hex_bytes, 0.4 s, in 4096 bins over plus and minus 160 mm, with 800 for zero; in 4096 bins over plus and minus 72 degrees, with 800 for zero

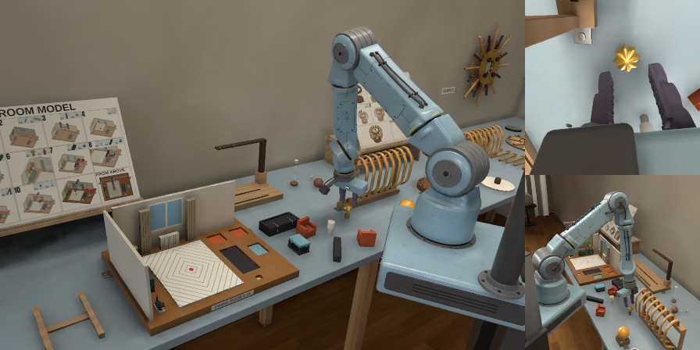R 320 651 1334, 16 97 20, 77 0 -64, 35. Base. Camera 702, 3 40 92, 100 -7 0

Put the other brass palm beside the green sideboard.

7DB8337E586F8356FD849800800800
